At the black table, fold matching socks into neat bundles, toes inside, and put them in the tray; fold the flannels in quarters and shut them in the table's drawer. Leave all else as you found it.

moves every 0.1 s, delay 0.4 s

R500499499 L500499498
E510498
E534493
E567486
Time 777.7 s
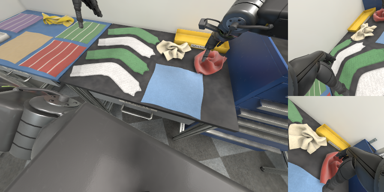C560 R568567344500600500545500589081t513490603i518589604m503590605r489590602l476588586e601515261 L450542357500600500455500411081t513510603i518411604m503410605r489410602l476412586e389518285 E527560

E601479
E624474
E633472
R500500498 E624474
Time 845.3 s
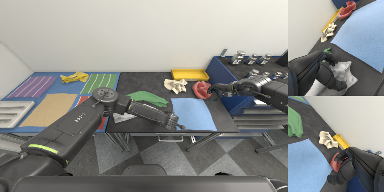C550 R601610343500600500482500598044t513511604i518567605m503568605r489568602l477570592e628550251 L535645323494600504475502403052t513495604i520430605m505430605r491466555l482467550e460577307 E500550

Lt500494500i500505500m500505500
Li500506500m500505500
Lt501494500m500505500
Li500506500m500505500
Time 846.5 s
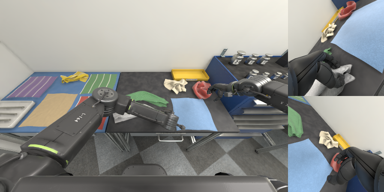C550 R601610343500600500482500598044t513511604i518567605m503568605r489568602l477570592e628550250 L535645323494600504475503403026t512485604i520448606m505445605r491466555l482467550e460577307 E500550

Li500504500m500504500
Lt501494500i500505500m500504500
Lt500494500i500505500m500504500
Lt500494500i500505499m500504500
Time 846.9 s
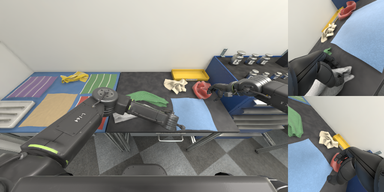C550 R601610343500600500482500598044t513511604i518567605m503568605r489568602l477570592e628550251 L535645323494600504475502403019t512482604i520453605m505449605r491466555l482467550e460577307 E500550

Lt500494500i500505498m500504500
Lt501494500m500504500
Lt501493500m500504501
Lt501498500i499501500m500505500
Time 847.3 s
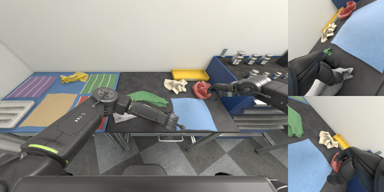C550 R601610343500600500482500598044t513511604i518567605m503568605r489568602l477570592e628550250 L535645323494600504475503403009t512478605i520459605m505454605r491466555l482467550e460577307 E500550

Lm500505500
L499503499t501492498i498499500m500502498
Lt501485496i498502499m500503497r500500499l501500499
Lt502480494i498505498m500505496r500500497l501500498
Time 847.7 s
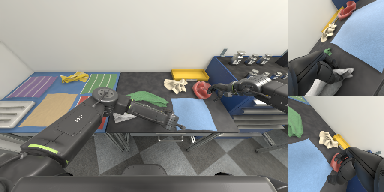C550 R601610343500600500482500598044t513511604i518567605m503568605r489568602l477570592e628550251 L535645323494600504475503403005t512476605i521460604m505458606r491466555l482467550e460577307 E500550

Lt502480494m499507497
Lm499507497l501500498
Lt502482494r500500498l501500498
Lr500500498
Lr500500498l500500498
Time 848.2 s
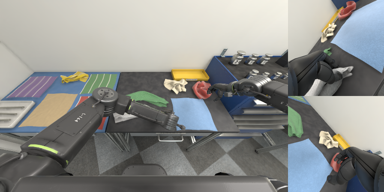C550 R601610343500600500482500598044t513511604i518567605m503568605r489568602l477570592e628550251 L535645323494600504475503403002t512473605i520460605m506458605r491466553l482467548e460577307 E500550

Li498506497r500500498l500500498
L498501500r500500498
L496495501499500498500r500499498l500500498e491503500
L492487503499500496500r500499498l500499498
L489479505498500494500t502482494e480490506
L486474506498499493500r500499499e480476510
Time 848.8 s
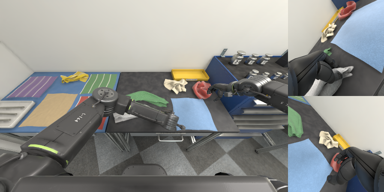C550 R601610343500600500482500598044t513511604i518567605m503568605r489568602l477570592e628550251 L535645323494600504475503403002t512473605i520460605m505459605r492466550l482467545e460577307 E500550

L485473506497499493500l500499499e479469511
L484474506497499493500e476472509
L482476507496499492500r500499499
L480479508496499490500
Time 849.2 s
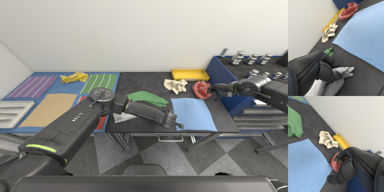C550 R601610343500600500482500598044t513511604i518567605m503568605r489568602l477570592e628550250 L533641324498600503476502403001t512473605i521459605m505458605r492465548l482466543e454574308 E500550

L478482509497498489500
L475485510497498488500
L473486511497497487500
L471488511497497486500
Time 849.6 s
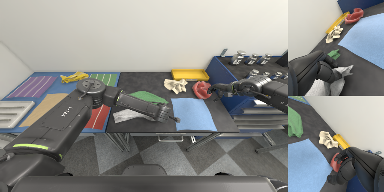C550 R601610343500600500482500598044t513511604i518567605m503568605r489568602l477570592e628550250 L528633326507600499477501403001t512473605i521459605m505458605r492464547l482465543e445567311 E500550

L470489511497497486500
L469491510497497486500
L469493510497497485500
L471496508497497485500
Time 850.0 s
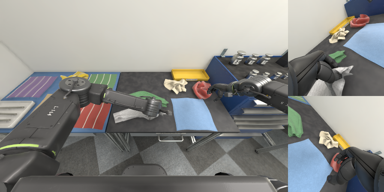C550 R601610343500600500482500598044t513511604i518567605m503568605r489568602l477570592e628550250 L520627330522597496480500402001t512473605i521459605m505458605r492464547l482465542e431567309 E500550

L473499506498497485500
L474501505498496485500
L476503504498496484500
L477505503498495484500
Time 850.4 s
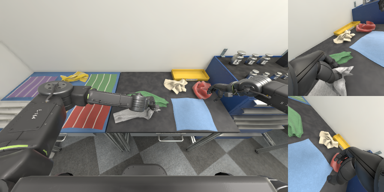C550 R601610343500600500482500598044t513511604i518567605m503568605r489568602l477570592e628550250 L512625333536593494483500401001t512473605i521459605m505458605r492464547l482465542e416568304 E500550

L478506502499495485500
L479508501499495485500
L479508501499496485500
L480509501498496486500
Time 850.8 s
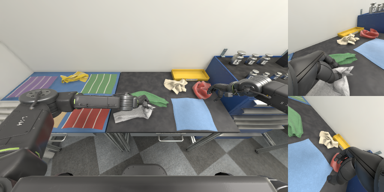C550 R602610343500600500482500598044t513511604i518567605m503568605r489568602l477570592e628550250 L504625336554584494488500401001t512472605i521459605m505458605r492464547l482465542e405572296 E500550

L480508502499496486500
L480509502499496487500
L480510502499496487500
L481511501500497487500
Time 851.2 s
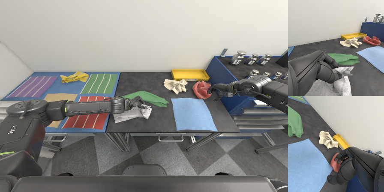C550 R602610343500600500482500598044t513511604i518567605m503568605r489568602l477570592e628550250 L498627336565575495492501400001t512472605i521459605m505458605r492464547l482465542e398578288 E500550

L482512501500497488500
L483512501500497488500
L484512501500497489500
L484512500500498490500
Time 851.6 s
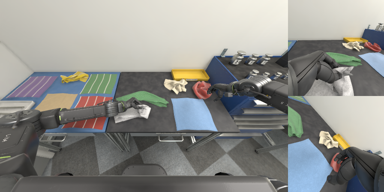C550 R602610343500600500482500598044t513511604i518567605m503568605r489568602l477570592e628550250 L492630337577563497497500400001t512472605i521459605m505458605r492464547l482465542e394583280 E500550

L485512500500498491500
L487511500500498492500
L491508500
L495504499500499497500
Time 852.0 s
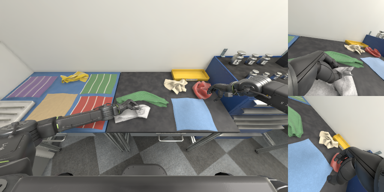C550 R602610343500600500482500598044t513511604i518567605m503568605r489568602l477570592e628550250 L487634338585553500500500400001t512472605i521459605m505458605r492464547l482465542e392588273 E500550

hold
hold
hold
L497501499500500497500t502486496i498504499m499505497r499500501l500500501
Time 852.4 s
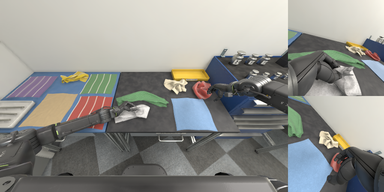C550 R602610343500600500482500598044t513511604i518567605m503568605r489568602l477570592e628550250 L484637338588547501501500400001t512472605i521459605m505458605r492464547l482465542e392592269 E500550

L494502499500500494500t501499499i501491502m500492500r500501503l500500502
L492503499500500493500t501514500i500478501m500481500r500502507l501502506
L491502499501500493500t500520500i500476500m500478500r500501505l500501504
L493501499t500519500i499479498m500479500
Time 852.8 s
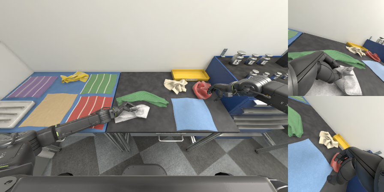C550 R602610343500600500482500598044t513511604i518567605m503568605r489568602l477570592e628550250 L484637338588547501501500400001t512472605i521459605m505458606r492464547l482465543e392593268 E500550

L495501499t500510500i499488498r500500502l500500501
L497500500500500499500r500501502l500500501
L498500499r500500502
Ll500500501
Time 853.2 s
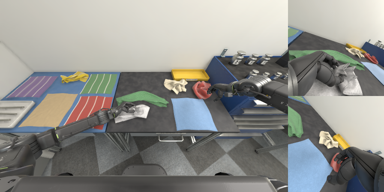C550 R602610343500600500482500598044t513511604i518567605m503568605r489568602l477570592e628550250 L481638338592540501501500400040t512488605i521436606m505436606r492466553l482467547e392595265 E500550

Lr500500501
Ll501500501
hold
hold
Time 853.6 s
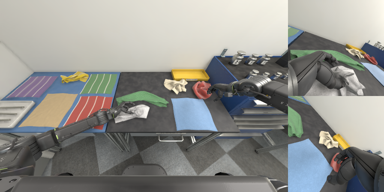C550 R602610343500600500482500598044t513511604i518567605m503568605r489568602l477570592e628550250 L481638338592539501501500400049t513492605i520430605m505430605r492466555l481467549e392595265 E500550

Ll500500501
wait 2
L488493499500500503500
L477486500500500507500
L471478501500500512500
L472475502500501515500
L478473503501502517500
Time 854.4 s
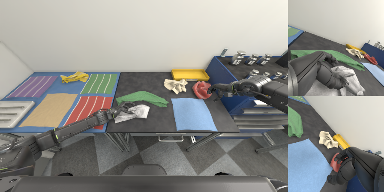C550 R602610343500600500482500598044t513511604i518567605m503568605r489568602l477570592e628550250 L481638338592539501501500400049t513492605i520430605m505430605r492466556l482467550e391595265 E500550

L483473504501503519500
L488473506501504520500e496434529
L490474507500504520500e502432530
L492476508500504520500
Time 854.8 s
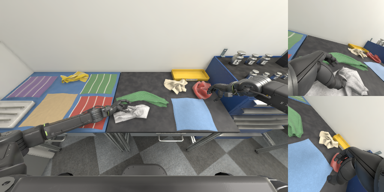C550 R602610343500600500482500598044t513511604i518567605m503568605r489568602l477570592e629550250 L473631339586551501501500400049t513492605i520430605m505430605r492466556l482467550e384579268 E500550

L494479509500504519500
L496482508501504518500
L498486508501503515500
L499490505500502510500
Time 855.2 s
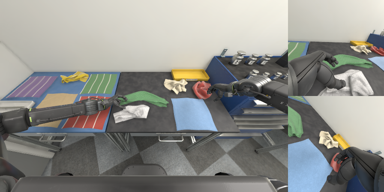C550 R602610343500600500482500598044t513511604i518567605m503568605r489568602l477570592e628550250 L468623341572570498497501400049t513492605i520430605m505430605r492466556l482467550e383559277 E500550

hold
hold
hold
hold
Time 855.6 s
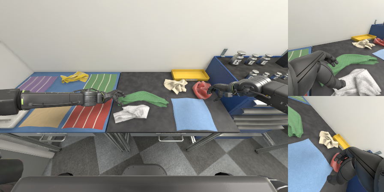C550 R602610343500600500482500598044t513511604i518567605m503568605r489568602l477570592e628550250 L466618344559581496493500400049t513492605i520430605m505430605r492466556l482467550e387546283 E500550

hold
hold
hold
B501500500
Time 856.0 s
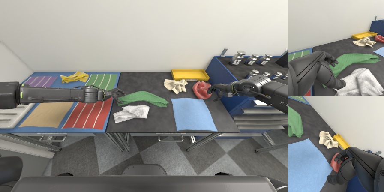C550 R602610343500600500482500598044t513511604i518567605m503568605r489568602l477570592e628550250 L467618344557582496493500400049t513492605i520430605m505430605r492466556l482467550e388544283 E500550

B508498500
B519495501
B529493502
B529493502
B520495501
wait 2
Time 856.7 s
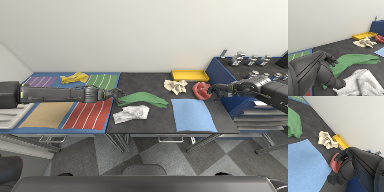C550 R602610344500600500482500598044t513511604i518567605m503568605r489568602l477570592e629550252 L467618345558582496493500400049t513492605i520430605m505430605r492466556l482467550e389544285 E500550

hold
hold
hold
hold
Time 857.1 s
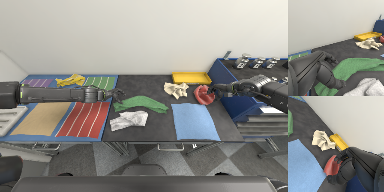C550 R602610342500600500482500598044t513511604i518567605m503568605r489568602l477570592e628550248 L466618343557582496493500400049t513492605i520430605m505430605r492466556l482467550e387544282 E500550

hold
hold
hold
hold
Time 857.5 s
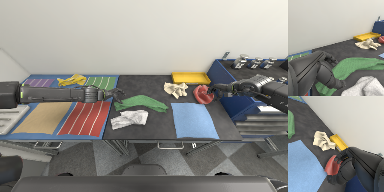C550 R602611343500600500482500598044t513511604i518567605m503568605r489568602l477570592e628550250 L467618344557582495493500400049t513492605i520430605m505430605r492466556l482467550e388544284 E500550

hold
L504500499501504501500t500498500i500503500m500503500
L508499497502507503500t500496500i500505500m500505500
L512499496502511504500t500496500i500505500m500505500
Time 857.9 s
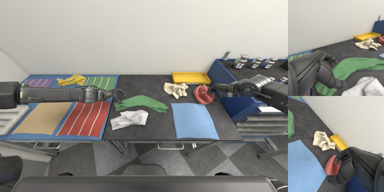C550 R602610343500600500482500598044t513511604i518567605m503568605r489568602l477570592e629550250 L467618344557582496493500400049t513492605i520430605m505430605r492466556l482467550e388544284 E500550

L515499496503512505500t500495500m500504500
L517500496503514505500m500502499
L518501496503515505500t500492499i500504500m500504499r500500498l500500498
L520501496503516506500t500499500i500501500m500501500r500500499l500501500
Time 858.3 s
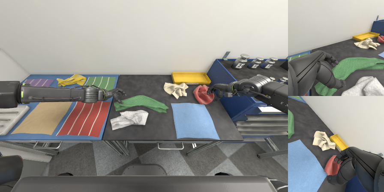C550 R602610343500600500482500598044t513511604i518567605m503568605r489568602l477570592e629550250 L469618343555583493487501401042t513489605i520434605m505434606r492466556l482467550e390543285 E500550

L521501497504517506500r500500501
L523502497504518507500m500498500r500500501
L525502497504519507500i500499500m500499500
L527503497504520507500
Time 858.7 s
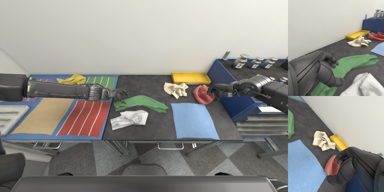C550 R602610343500600500482500598044t513511604i518567605m503568605r489568602l477570592e628550250 L474618342549586487470503405033t513483604i520438605m505437605r492466554l482467549e396538291 E500550

L528504497504521507500
L530504498505521507500
L530505498505522508500
L532505498505522508500e547491517
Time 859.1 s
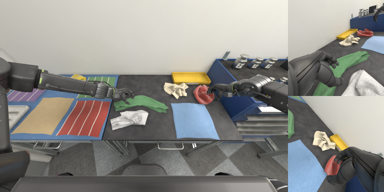C550 R602610343500600500482500598044t513511604i518567605m503568605r489568602l477570592e628550250 L481619341540590483453504412036t513485605i520436605m505436605r492466556l482468550e406533297 E500550

L532506498505522508500e547495515
L533506498505522507500e543501513
L533507498506522505500e540504511
L533507499507523504500e535510510
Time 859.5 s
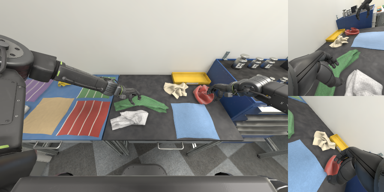C550 R602610343500600500482500598044t513511604i518567605m503568605r489568602l477570592e628550250 L492621341526594479431503428037t513485605i520436605m505436605r492466555l482468550e421528304 E500550

L533509500508522502500e532515510
L533510501508522501500e528520509
L534511502508521500500e526523508
L533512503508521500500e525526507
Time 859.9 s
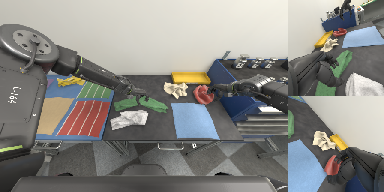C550 R602610343500600500482500598044t513511604i518567605m503568605r489568602l477570592e628550250 L501623341515597479417501445037t513485605i520436605m505436605r492466555l482468550e434529308 E500550

L532513503507521500500e524529506
L531513503507520501500e525530505
L531513504507519501500e525531503
L529513504507517500500e524532502
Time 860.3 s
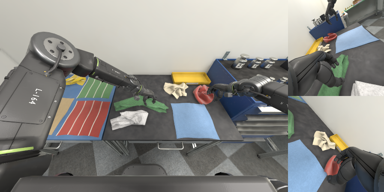C550 R601610343500600500482500598044t513511604i518567605m503568605r489568602l477570592e628550250 L513628342508599486405503470037t513485605i520436605m505436605r492466555l482468550e443535310 E500550

L528513504506516500500e523534501
L525513504506515500500e524534499
L524512504506514500500e523533497
L522511504505513500500e524532495
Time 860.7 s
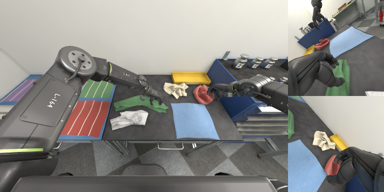C550 R601610343500600500482500598044t513511604i518567605m503568605r489568602l477570592e628550250 L522632344504599491401503490037t513485605i520436605m505436605r492466555l482468550e451545312 E500550

L520509503505512500500e522530494
L513506502
hold
hold
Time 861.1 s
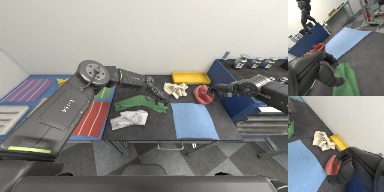C550 R601611343500600500482500598044t513511604i518567605m503568605r489568602l477570592e628550250 L531636345503600496400503508037t513485605i520436605m505436605r492466555l482468550e458556311 E500550

hold
hold
hold
L498504499
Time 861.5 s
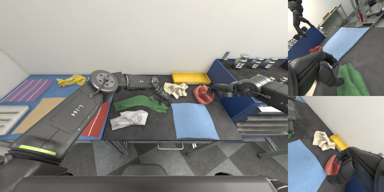C550 R601610343500600500482500598044t513511604i518567605m503568605r489568602l477570592e628550250 L535638347503600499401503517037t513485605i520436605m505436605r492466555l482468550e462560310 E500550

L497509499500500501500
L495514499e501517497
L494516499e500520497
L494517499501500501500e498521496
L495515499
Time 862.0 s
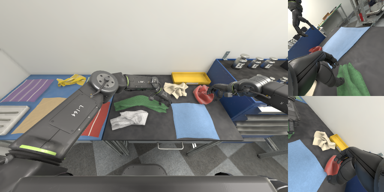C550 R601610343500600500482500598044t513511604i518567605m503568605r489568602l477570592e628550250 L535639347503600499401503516037t513485605i520436605m505436605r492466555l482468550e462561310 E500550

L496510498
hold
Lt500502500
hold
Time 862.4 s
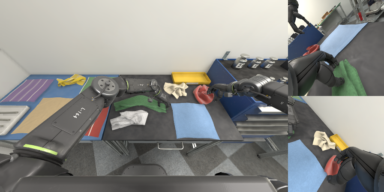C550 R601610343500600500482500598044t513511604i518567605m503568605r489568602l477570592e628550250 L534645347501600500401501517036t513485605i520436605m505436605r492466555l482468550e462567309 E500550

Lt501503500
hold
Lt501504501
hold
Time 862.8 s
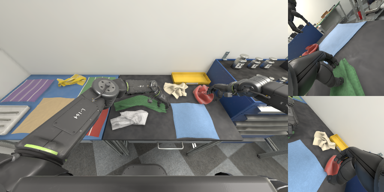C550 R601610343500600500482500598044t513511604i518567605m503568605r489568602l477570592e628550251 L533645347500600500401500517035t512484604i520436605m505436605r492466555l482468550e462567310 E500550

hold
L497505499t501498501i500504500m500504500
L496505500t501497501
L495505500i500505500m500505500e497509499
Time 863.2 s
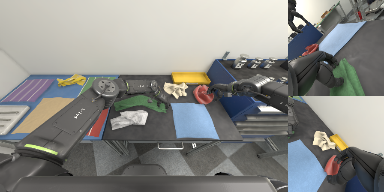C550 R601610343500600500482500598044t513511604i518567605m503568605r489568602l477570592e628550251 L533645347501600500401500517035t512484604i520436605m505436605r492466555l482468550e462567310 E500550

L495505500t500497500i500505500m500504500e495509498
L495505499t500497500m500504500e495509499
L495505499i500505500m500504500e496508499
L495505499t500499501i500505500m500504500e496509499
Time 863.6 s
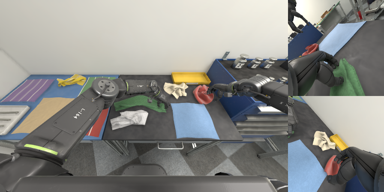C550 R601610343500600500482500598044t513511604i518567605m503568605r489568602l477570592e628550251 L533645347500600500401500517029t512481604i520440605m505440605r492466555l482468550e461567310 E500550

L495505499t500499501i500505500m500504500e495510498
L495504499t500499501i500505500m500504500e496510499
L495505499t500498501i500505500m500504501e497509499
L495505499i500505500m500504501e497509499
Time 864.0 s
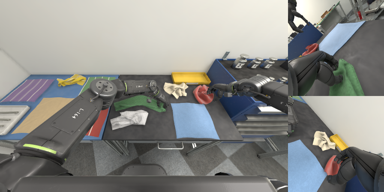C550 R601610343500600500482500598044t513511604i518567605m503568605r489568602l477570592e628550251 L531645348500600500401500517019t513477603i520445605m505445605r492466555l482468550e459569310 E500550

L495505499t500499501i500506500m500505500e496508498
L495505499t500498501i500506500m500505500e497509498
L494505499t500498501i499507500m500505500e497508499
Lt500497501i499508499m500506500e498507499
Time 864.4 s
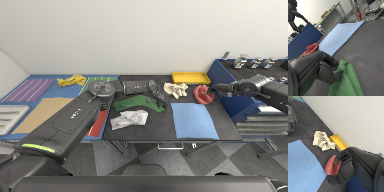C550 R601610343500600500482500598044t513511604i518567605m503568605r489568602l477570592e628550251 L530645348501600500401501517009t513472604i520450606m505450606r492466555l482468550e458570310 E500550

Lt500496500i499509498m500506499
Lt500495500i499504499m500502499
Lt500493498i498507498m500505498
Lt501487495i497510496m499508496r500500498l501499498
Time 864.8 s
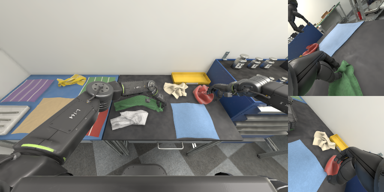C550 R601610343500600500482500598044t513511604i518567605m503568605r489568602l477570592e628550251 L529645348501600500401501517004t513470605i521454607m505453607r492466555l482468550e456571310 E500550

L498506499t502483493i496513495m499511495
L497503499r500500497
L495497500499500499500l501500498
L493491501499499498500r500500498
L491485502499499497500r500500498l500500498
L489480503500499496500r500500498l500500498
